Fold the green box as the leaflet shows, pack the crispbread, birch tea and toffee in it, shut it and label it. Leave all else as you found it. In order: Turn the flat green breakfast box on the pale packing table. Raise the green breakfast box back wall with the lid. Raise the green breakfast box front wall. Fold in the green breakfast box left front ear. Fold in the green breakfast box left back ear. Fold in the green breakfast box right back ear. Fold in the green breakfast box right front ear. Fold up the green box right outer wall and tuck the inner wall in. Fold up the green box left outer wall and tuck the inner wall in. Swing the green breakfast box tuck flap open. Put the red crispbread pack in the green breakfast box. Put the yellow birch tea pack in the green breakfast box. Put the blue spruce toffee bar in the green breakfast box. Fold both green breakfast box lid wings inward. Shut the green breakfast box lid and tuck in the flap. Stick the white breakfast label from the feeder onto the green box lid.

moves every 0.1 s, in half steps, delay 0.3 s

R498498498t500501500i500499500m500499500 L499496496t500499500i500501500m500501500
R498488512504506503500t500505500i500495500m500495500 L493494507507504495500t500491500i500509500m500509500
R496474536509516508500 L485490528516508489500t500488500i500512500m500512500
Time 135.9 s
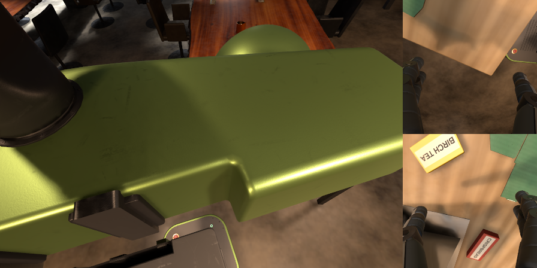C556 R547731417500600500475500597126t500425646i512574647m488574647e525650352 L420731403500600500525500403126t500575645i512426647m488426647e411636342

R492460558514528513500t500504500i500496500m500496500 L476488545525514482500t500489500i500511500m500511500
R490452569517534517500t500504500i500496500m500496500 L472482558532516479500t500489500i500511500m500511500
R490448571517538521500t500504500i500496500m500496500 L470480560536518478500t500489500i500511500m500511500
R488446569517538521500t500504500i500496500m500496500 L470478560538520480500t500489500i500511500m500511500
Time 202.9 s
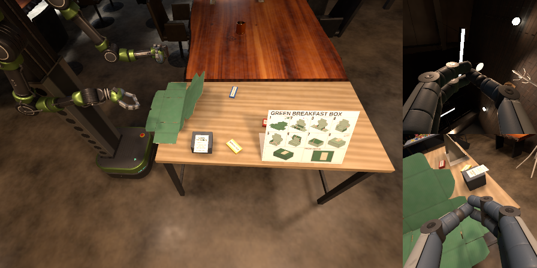C556 R396694437586542470461514409000t500497645i512505646m488506646e257678437 L423661515509420441489558420000t500502644i512494646m488494646e337683552

hold
hold
hold
hold
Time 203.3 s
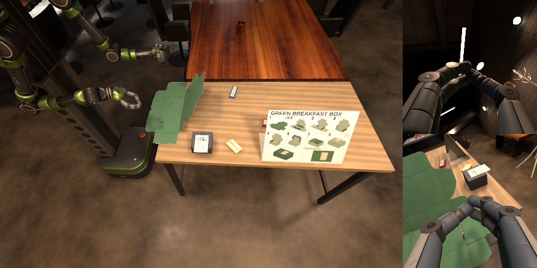C556 R398694439586542470461514409000t500497645i512505646m488506646e257677437 L426662517509420441488558419000t500502644i512494646m488494646e338684552

hold
hold
hold
hold
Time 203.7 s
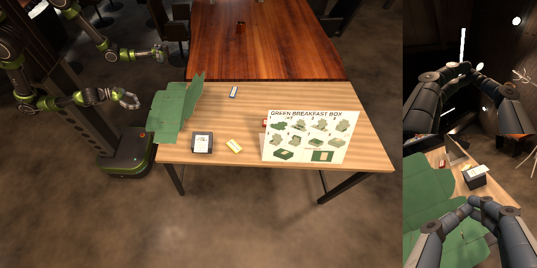C556 R398694438586542470461514409000t500497645i512505646m488506646e257677437 L425661516509420441488558419000t500502644i512494646m488494646e337683552

hold
hold
R514520513501494506500 L498518489498506512500
R528540525502488512500 L497538481496512526500
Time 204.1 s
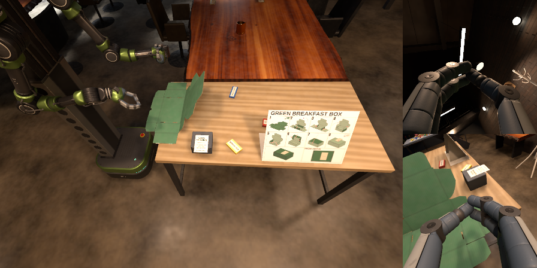C556 R398694438586542470461514409000t500497645i512505646m488506646e257677437 L425661516509420441488558419000t500502644i512494646m488494646e337684552

R543558536503480519500 L495556471494516536500
R548564540505476521500 L491562466493518541500
R552564541506476523500 L484564463491518543500
R550564541506476525500 L476562460489518543500
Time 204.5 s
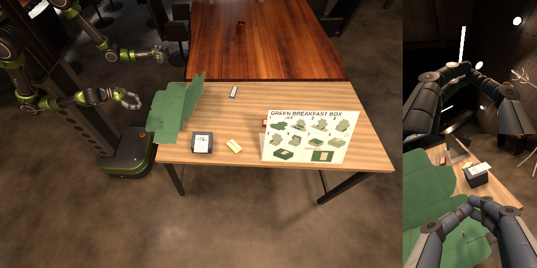C556 R400697440585545472463513408000t500497645i512505646m488506646e259679437 L425664515512420441483556419000t500502644i512494646m488494646e337684551

R548560540508476528500 L466560458485516542500
R544558538508476528500 L458556459483512542500
R545556536508476528500 L447556463481506541500
R543554534506476527500 L441560468479502541500
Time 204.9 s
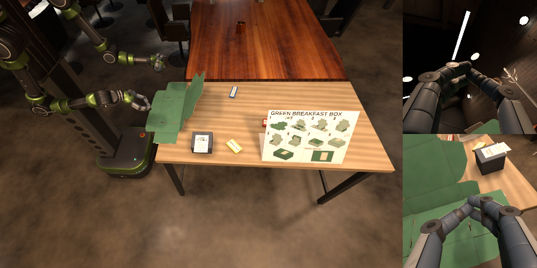C556 R409709448581558487476512404000t500497645i512505646m488506646e276685438 L423676508527422444459543420000t500502644i512494646m488494646e332685549

R541552533505478529500 L433570477481498543500
R539552533505478529500 L432582483485496544500
R537552533503480531500 L433596489490494545500
R537552533503480531500 L434606493494494546500
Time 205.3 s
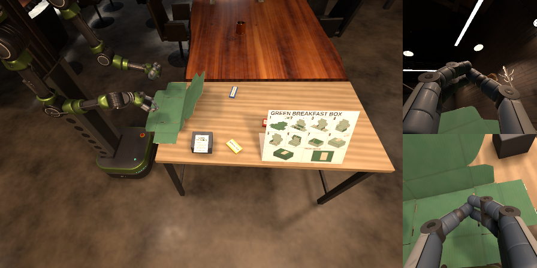C556 R417720454571570500487512402000t500497645i512505646m488506646e291687438 L415686502544424452448522417000t500502644i512494646m488494646e320687547

R537552533503480531500 L434614497498494546500
R537554533503480531500 L433616499500496547500
R535556534503480529500 L435618501503496545500
R534556538505480529500 L435618503503498543500
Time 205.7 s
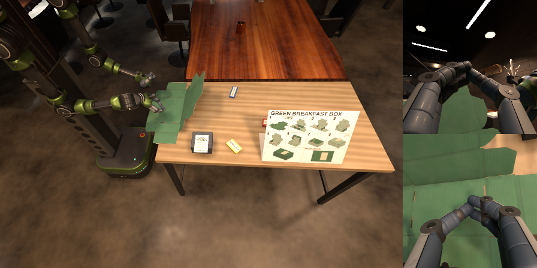C556 R423729460557582509497513401000t500497645i512505646m488506646e307687438 L405703500565436458448503415000t500502644i512494646m488494646e307688548

R532554538506480527500 L435618503505498543500
R529548535506482525500 L434618505505500543500
R518532525 L436618506507500544500
R508516513503494509500 L438618508507498544500
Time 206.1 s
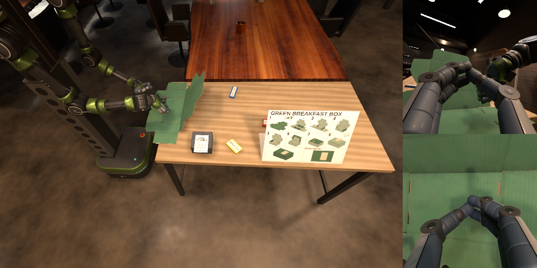C556 R429739466541590517506516401000t500497645i512505646m488506646e324684438 L394723501580456459450490414000t500502644i512494646m488494646e299687550

R499504504 L444616509507496546500
L454614509507494546500
L487604504503488545500
L523588498501482543500
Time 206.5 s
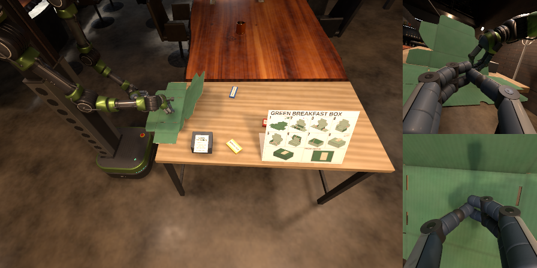C556 R433745470531593521511518402000t500497645i512505646m488506646e331682439 L386742501588476458454482413000t500502644i512494646m488494646e297687551

L565558487496478536500
L585534480493478529500
L570512481493484519500
hold
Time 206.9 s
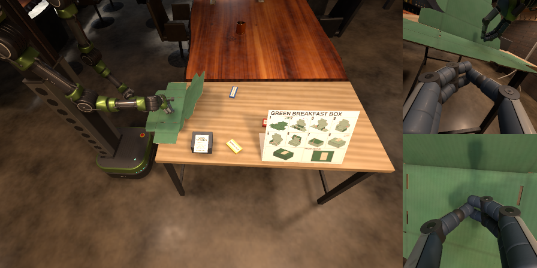C556 R432745470531593521511519402000t500497645i512505646m488506646e332682439 L382760502593500464465473410000t500502644i512494646m488494646e301687551

hold
L498498500500498500500
hold
hold
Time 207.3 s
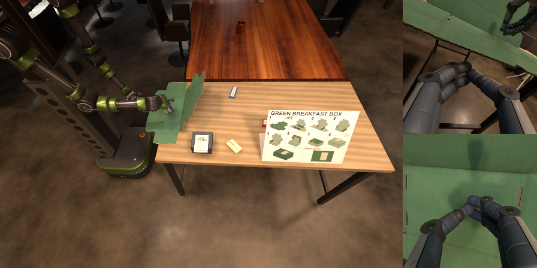C556 R433745470531593521511519402000t500497645i512505646m488506646e332682439 L394765500595512473478466408000t500502644i512494646m488494646e308688549

hold
hold
hold
hold
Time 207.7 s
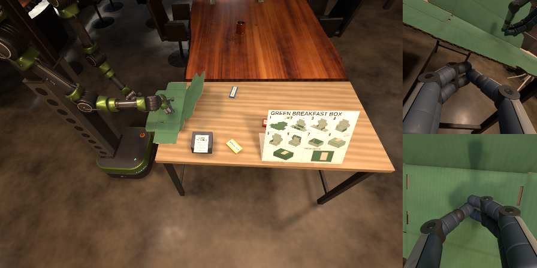C556 R432745470531593521511519402000t500497645i512505646m488506646e332682439 L394765500596512474479466408000t500502644i512494646m488494646e308688549

hold
R498498500
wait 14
R498522498 L500490498
R496544497 L502482498
R493554495 L500482498
R491548494 L500484498
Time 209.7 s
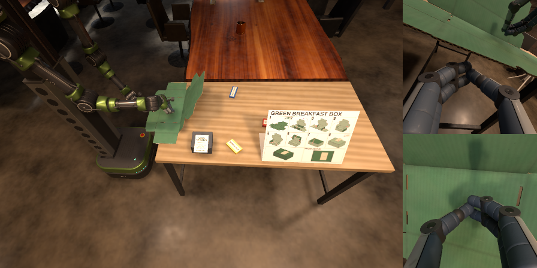C556 R432745470531593521511519402000t500497645i512505646m488506646e332682439 L394765500596512474479466408000t500502644i512494646m488494646e308688549

R491532494 L496464499
L498436500
Rt500506497i500496498m500500502 L508414499
Rt500514492i500489495m500494499 L525404498
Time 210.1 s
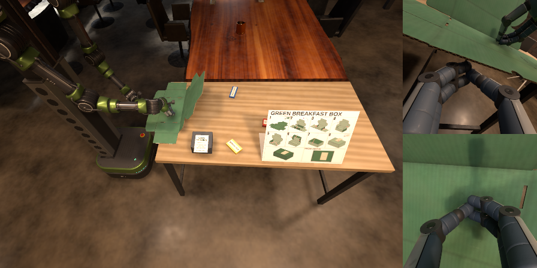C556 R433751469532592521511519402000t500496645i512505646m488502643e333681439 L394762499596512474479466408000t500502644i512494646m488494646e304687551

Rt500522486i500484491m500488495 L547408498
L568420495
Rt500520488m500489496 L586442492
L597466490
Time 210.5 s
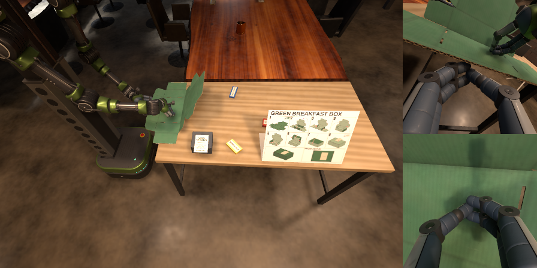C556 R433751469532592522511519402000t500497644i512503645m488500642e334681438 L395751499596513474479466408000t500502644i512492647m488494646e294686556

Ri500487493 L595490490
L581508491
L547508496
L512502498t500499500
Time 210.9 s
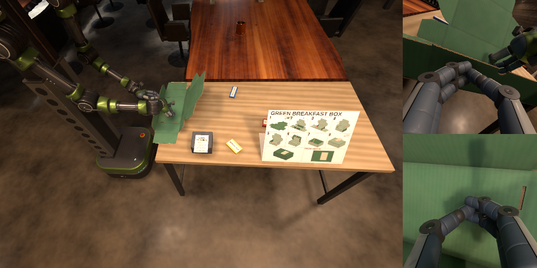C556 R433751469532592522511519402000t500499643i512502644m488499641e334681439 L407740498596512474479466408000t500502644i512494646m488494646e295686554

L465494502
L430494507
L407504509
L407512511
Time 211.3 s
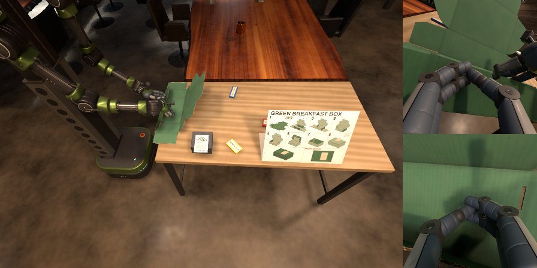C556 R433751469532592522511519402000t500499643i512502644m488499641e333681439 L416740497596512474479466408000t500503644i512494646m488495645e301687551

L434512507
L465508504
hold
hold
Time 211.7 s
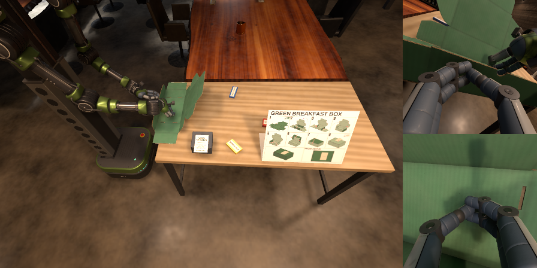C556 R433751469532592522511519402000t500499643i512502644m488499641e334681439 L404740498596512474479466408000t500503644i512494646m488494646e292686556

hold
hold
hold
hold
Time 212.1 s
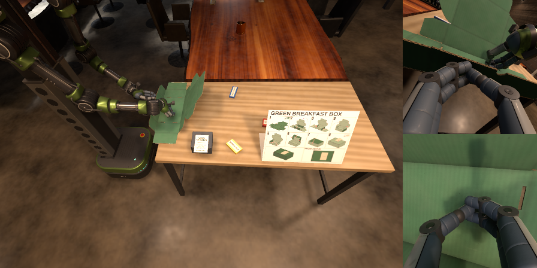C556 R433751469532592522511519402000t500499643i512502644m488499641e334681439 L400741499596512474479466408000t500503644i512494646m488494646e290685557

L502502500
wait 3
L486518514489506506500
L471534528478512512500
L466544531469518517500
L474540524466522519500
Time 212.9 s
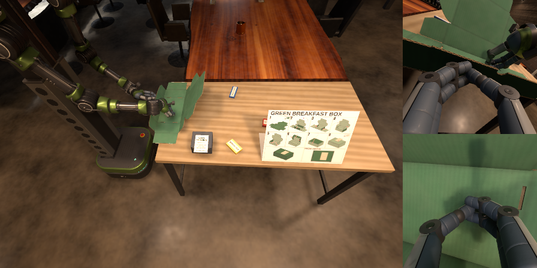C556 R433751469532592522511519402000t500499643i512502644m488499641e334681439 L400741499596512473479466408000t500503644i512494646m488494646e290685557

L489536514468526521500
L502536512472530524500
L510542528475530526500
L511544553481530527500
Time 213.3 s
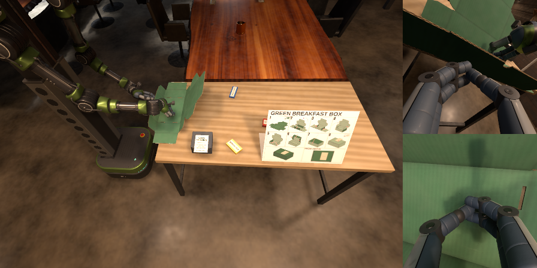C556 R433751469532592522511519402000t500499643i512502644m488499641e334681439 L395748503591515461474449418000t500503644i512494646m488494646e292686551

L516534584487524528500
L520516609492518525500
L528490622496510524500
L535470619499504520500
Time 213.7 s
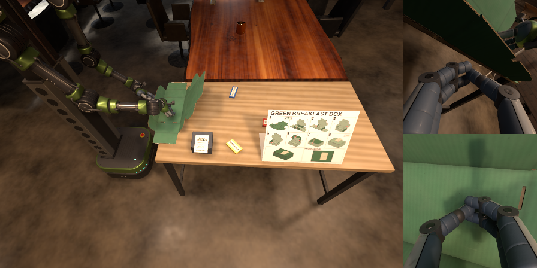C556 R433751469532592522511519402000t500499643i512502644m488499641e334681439 L396754507582520446469435430000t500503644i512494646m488494646e302687548

L537458593503502517500
L538456561504502515500
L537464518504512511500
L539472486502524511500
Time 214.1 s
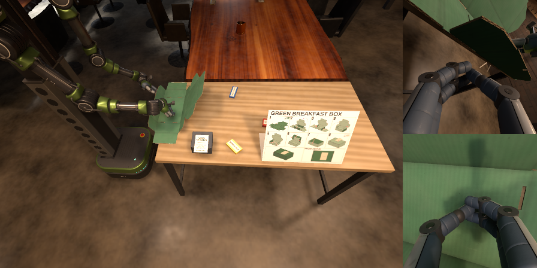C556 R433751469532592522511519402000t500499643i512502644m488499641e333681438 L400754528573530438474428435000t500503644i512494646m488494646e311688548

L545478471498536512500
L552478466493538515500
L562474460491532519500
L567472450489524518500
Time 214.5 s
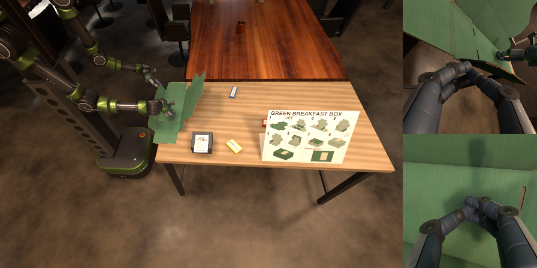C556 R433751469532592522511519402000t500499643i512502644m488499641e334681439 L407748531565536433474428436000t500503644i512494646m488494646e316687551

L563476438491516515500
L555484428494512509500
L538494419497518506500
L522504416502528502500
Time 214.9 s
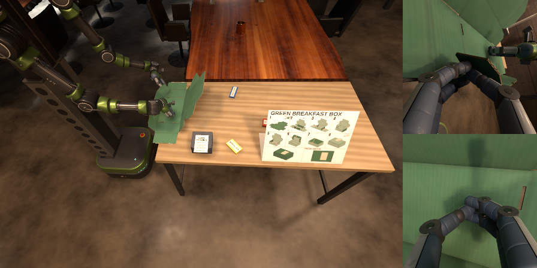C556 R433751469532592522511519402000t500499643i512502644m488499641e333681438 L415745525549538421470422444000t500503644i512494646m488494646e328686555

L503510421508536503500t500499500
L487512431513540504500
L477512443519538505500
L473510457519532505500m500502499
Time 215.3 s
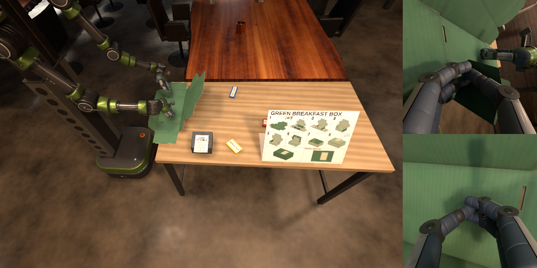C556 R433751469532592522511519402000t500499643i512502644m488499641e333681439 L423744510536538415467420450000t500502644i512494646m488494646e344681554

L478508474515522505500
hold
hold
hold
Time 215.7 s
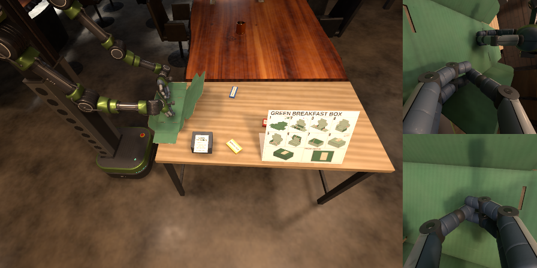C556 R433751469532592522511519402000t500499643i512502644m488499641e333681439 L419746501519546413459423450000t500502645i512494646m488494646e349679552

hold
L510496512492488497500
L522490528485478495500
L526486549479466494500
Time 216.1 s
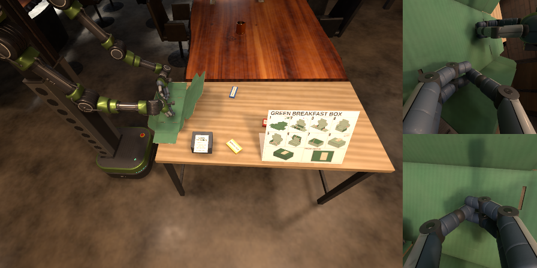C556 R433751469532592522511519402000t500499643i512502644m488499641e333681438 L418746500514550414458425449000t500502645i512494646m488494646e349679551

L524484565479462494500
L514484584486464498500
L508482597496470501500
L519484592506476515500
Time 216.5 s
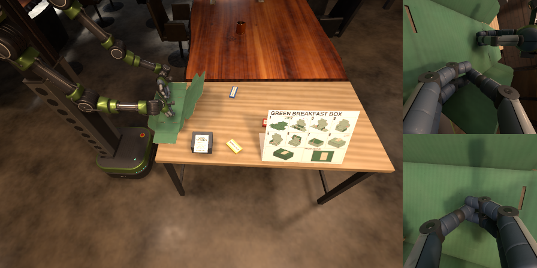C556 R433751469532592522511519402000t500499643i512502644m488499641e333681439 L421745504523543413461422451000t500502645i512494646m488494646e349679553

L537488579511482528500
L554490564514486539500
L564492553513486543500
L570496544513484543500
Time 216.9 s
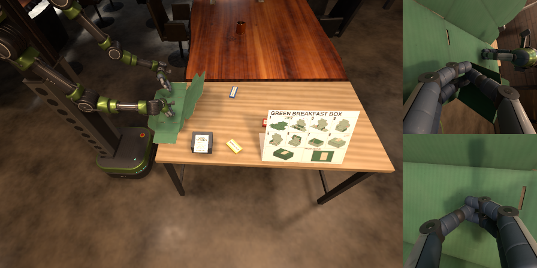C556 R433751469532592522511519402000t500499643i512502644m488499641e333681438 L424742520539541418474419447000t500502645i512494646m488494646e340682557

L575500537513480543500
L579508536518480539500
L583514538522480536500
L583518536527480533500
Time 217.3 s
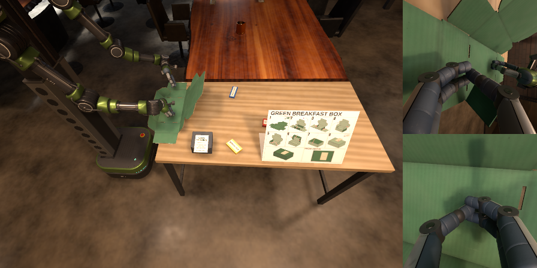C556 R433751469532592522511519402000t500499643i512502644m488499641e333681438 L435741530534556425499420440000t500502645i512494646m488494646e347679560

L582520530530478529500
L582524510530474527500
L579526487529470523500
L568526455525468518500
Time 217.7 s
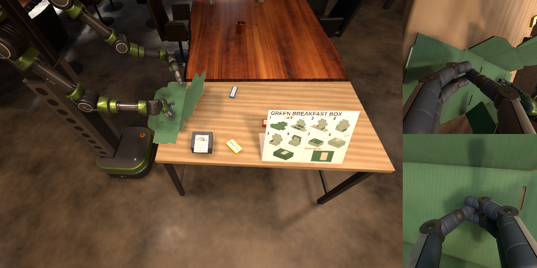C556 R433751469532592522511519402000t500499643i512502644m488499641e333681438 L449744536528572436522431431000t500502645i512494646m488494646e359673562

L552524432520470513500
L524512429510470512500
L498500441500468512500
L480490460491464515500
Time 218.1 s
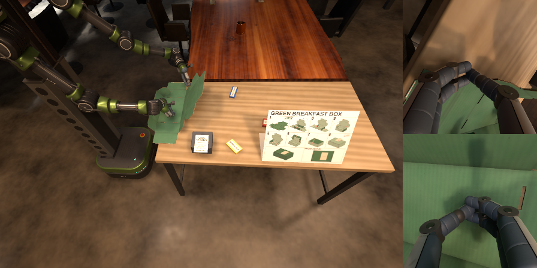C556 R433751469532592522511519402000t500499643i512502644m488499641e333681438 L462749534527584453543446427000t500502645i512494646m488494646e366669557

L475484478485464516500
L472480485480476513500t500493496i500507497m500507497
L469480491476492508500t500485491i500513494m500514494
L469484491473512502500t500481487i500517491m500518491
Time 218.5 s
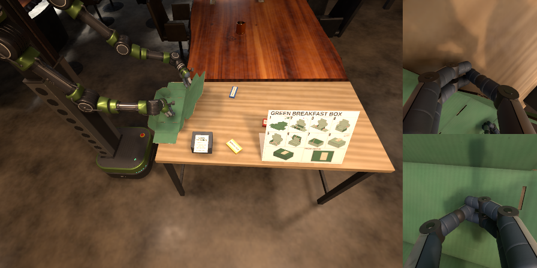C556 R433751469532592522511519402000t500499643i512502644m488499641e333681439 L462749525528587459560451437000t500502645i512494646m488494646e356676552

L471484493474526496500
L462478486478528488500t500483489m500515492
L449470475483524481500t500484490
L441474462486520473500t500489494i500511495m500510495
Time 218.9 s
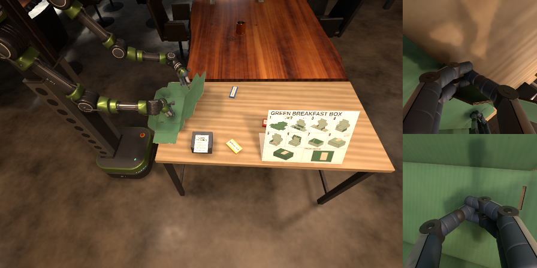C556 R433751469532592522511519402000t500499643i512502644m488499641e333681439 L458746523526583450566447446000t500499643i512496645m488496645e352678552

L445480452486518465500t500495498i500505498m500505498
L454492437484518463500t500501501i500501500m500500499
L464502425481516466500t500504501i500498500m500498500
L481514418483516471500t500502500m500499500
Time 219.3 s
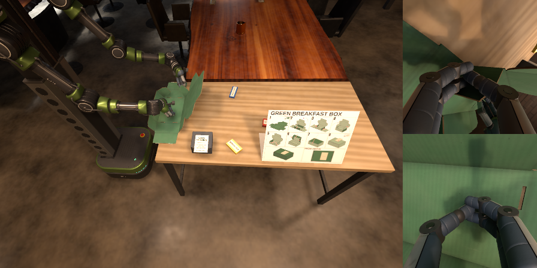C556 R433751469532592522511519402000t500499643i512502644m488499641e333681438 L451742519525574438552436444000t500499642i512496645m488497645e348679553

L497520418484514475500t500502500i500499500
L514524429489510482500
L519520448
L504504490500500498500
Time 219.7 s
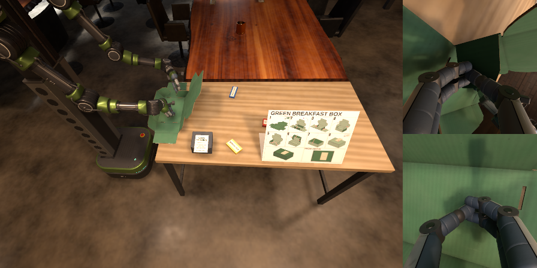C556 R433751469532592522511519402000t500499643i512502644m488499641e333681439 L444742507532562429532422446000t500502643i512494646m488494646e344681551

L486484532503498505500
L483476568507496509500
L496474586506492513500
L509478593508492515500
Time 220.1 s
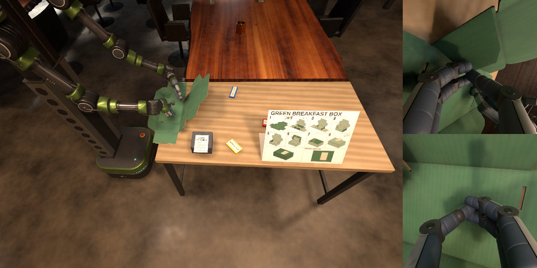C556 R433751469532592522511519402000t500499643i512502644m488499641e333681439 L447745498534556424523417449000t500502643i512494646m488495646e354677548

L516484586508492515500
L512490561506494511500
hold
hold
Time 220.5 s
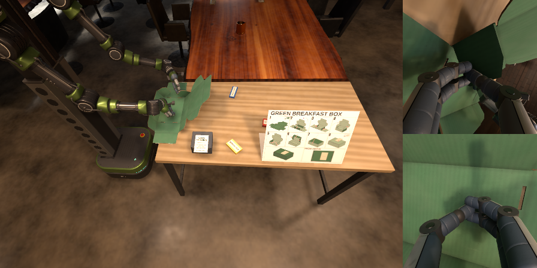C556 R433751469532592522511519402000t500499643i512502644m488499641e333681438 L445741513532562428532421447000t500502643i512494646m488495646e346680553

hold
Li500501500
hold
L498492498499502508500t500507503i500495502m500494502
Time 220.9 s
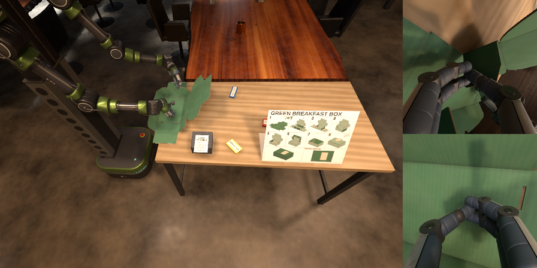C556 R433751469532592522511519402000t500499643i512502644m488499641e333681438 L447740519531564430536424446000t500502643i512494646m488495646e346680554

L497478491495504519500t500533509i500474506m500470507
L496462487491506531500t500554507i500449505m500449505
L497454483487506538500t500557500i500443500m500447501
L497446481485504540500t500543494i500460496m500458495
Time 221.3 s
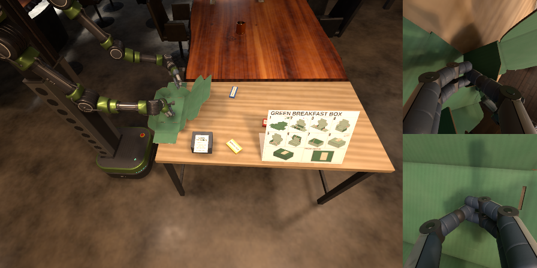C556 R433751469532592522511519402000t500499643i512502644m488499641e333681438 L447740518531564430536424446000t500504644i512494646m488493646e346680554

L497442481483502542500t500524494i500476494m500476494
L499436480479500541500t500510496m500490495
L501434480477498539500
L501434480473498538500i500498499m500499499
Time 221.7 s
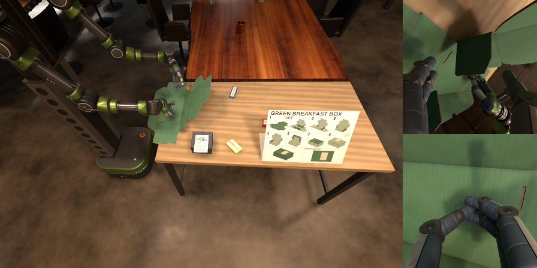C556 R433751469532592522511519402000t500499643i512502644m488499641e333681438 L446732516514564424551430450119t500569648i512434650m488432650e349679554

L499436482474498536500m500499500
L493444483473498538500
L488454486475498538500
L482466489477500539500
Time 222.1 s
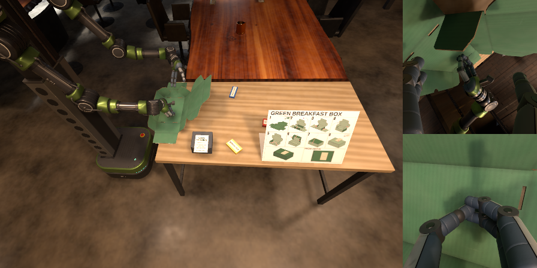C556 R433751469532592522511519402000t500499643i512502644m488499641e333681438 L445720512500555416567438460126t500575645i512426647m488427646e351678554

L477478492479502539500
L471490493483502542500
L466500494485500544500
L464510496486498544500
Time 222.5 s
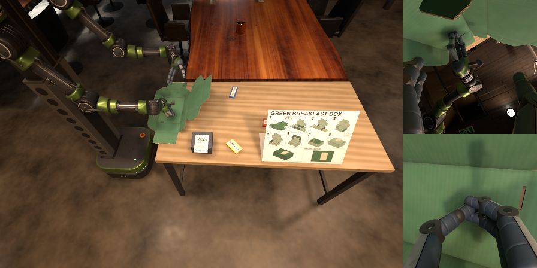C556 R433751469532592522511519402000t500499643i512502644m488499641e333681438 L443713509490541410580449468126t500575645i512426647m488426647e351678554

L462520496487496542500
L462530498487492542500
L462540498485488540500
L462546498484484538500
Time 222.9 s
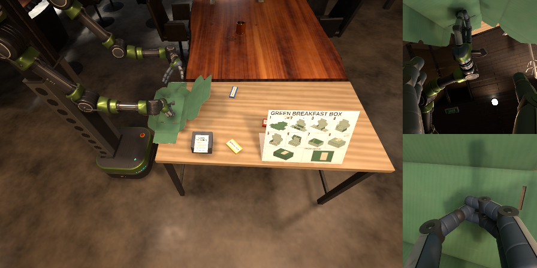C556 R433751469532592522511519402000t500499643i512502644m488499641e333681438 L437712509481529406591469472126t500575645i512426647m488426647e349679554

L464548498484482536500
L470540497487484528500
L482524499
hold
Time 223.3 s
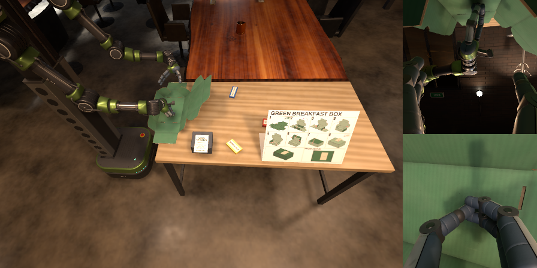C556 R433751469532592522511519402000t500499643i512502644m488499641e333681438 L431719508483516403597488481126t500575645i512426647m488426647e343682553

hold
hold
hold
Lt500502499i500498499m500498499
